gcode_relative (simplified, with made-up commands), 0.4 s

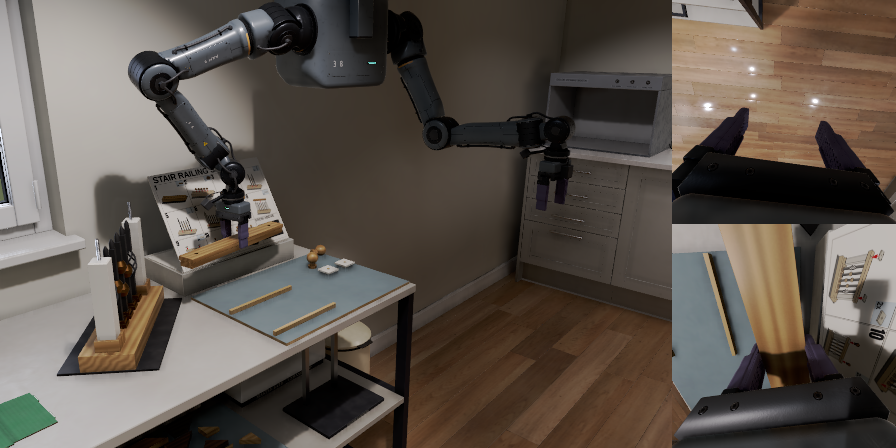R -69 -333 150, 0 1 -100, -97 -24 0, 54. L 550 331 276, 0 0 -100, 0 100 0, 94. Camera 1301 -1176 698, -71 64 -30, 67 74 0

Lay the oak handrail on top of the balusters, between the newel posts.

T1 G91 G1 X11.3 Y-79.1 Z56.7 A-0.2 B0.0 C8.9 S42.3
